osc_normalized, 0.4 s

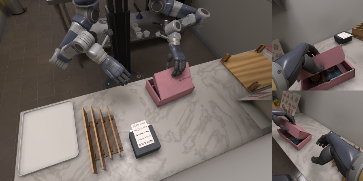R 473 -120 1014, -10 42 -90, 92 39 8, 52, tips 15 13 124, 21 80 125, 4 81 125, -12 81 121, -28 82 109. L 495 133 973, 36 -30 -89, -93 -7 -35, 45, tips 18 -17 124, 20 -76 125, 4 -77 125, -13 -77 122, -28 -76 109. Base. Camera 922 -232 1567, -52 20 -83, 33 94 3

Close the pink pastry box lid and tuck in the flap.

[0.000, 0.000, 0.000, 0.000, 0.000, 0.000, -0.09, 0.000, 0.000, 0.000, 0.000, 0.000, 0.000, 0.000, 0.000, 0.000, 0.000, 0.000, 0.000, 0.000, 0.000, 0.000, -0.094, -0.006, -0.124, 0.021, -0.246, -0.006, 0.42, 0.000, 0.000, 0.000, 0.000, 0.000, 0.000, 0.000, 0.006, 0.000, 0.000, 0.000, 0.000, 0.000, 0.026, 0.000, 0.000, 0.000, 0.000]
